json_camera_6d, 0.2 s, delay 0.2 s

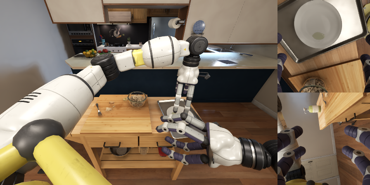R 120 187 460, -85 0 53, 26 87 42, 102, tips 30 -64 235, 29 63 235, -29 63 235, -29 -64 234. L 285 45 709, 0 84 54, -33 51 -80, 202, tips 29 117 235, 29 -117 235, -29 -117 235, -29 117 235. Camera 598, 0 -84 -54
{"right": {"position": [0.120, 0.187, 0.460], "rotation": [0.455, -0.496, 0.739, 0.263, 0.868, 0.421], "gripper": 0.102, "thumb": [0.030, -0.064, 0.235], "index": [0.029, 0.063, 0.235], "middle": [-0.029, 0.063, 0.235], "ring": [-0.029, -0.064, 0.234]}, "left": {"position": [0.285, 0.045, 0.709], "rotation": [0.944, 0.178, -0.276, -0.329, 0.508, -0.796], "gripper": 0.202, "thumb": [0.029, 0.117, 0.235], "index": [0.029, -0.117, 0.235], "middle": [-0.029, -0.117, 0.235], "ring": [-0.029, 0.117, 0.235]}}

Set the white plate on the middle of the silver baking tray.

{"done": true}
